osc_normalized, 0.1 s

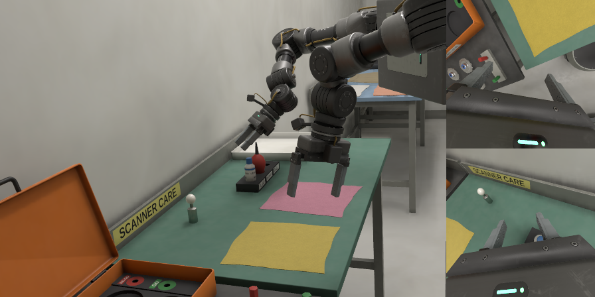R 562 -300 175, 77 5 -64, 7 -100 1, 63. L 526 310 211, 26 0 -97, -93 -26 -25, 110. Base. Camera 874 1342 625, -14 -95 -27, -98 18 -10

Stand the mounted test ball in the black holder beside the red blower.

[0.097, 0.096, 0.000, 0.001, 0.005, 0.015, -0.14, 0.000, 0.000, 0.000, 0.000, 0.000, 0.000, -1.00, 0.000, 0.000, 0.000]
